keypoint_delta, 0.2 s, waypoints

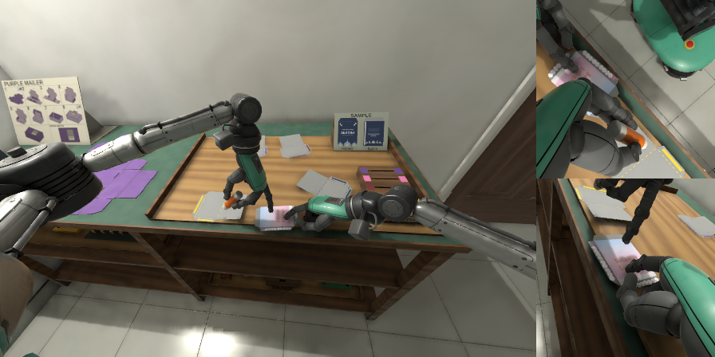R 71 443 276, -31 95 -8, -67 -16 72, 0, tips 33 78 95, 28 113 120, 5 40 64, -10 38 59, -22 37 55. L -113 356 319, -66 75 -3, -72 -62 32, 12, tips 15 -31 124, 21 -59 127, 4 -58 126, -21 -143 99, -20 -37 55. Base. Head 18 29. Camera 1205, -5 67 74, 100 7 0

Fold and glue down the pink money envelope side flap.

R498502495503501497503502497t500500500i500493502m500500500r500500500l500500501 L502516504509508495492493502t501489497i499508497m500505498r500500500l500501501 B500500500
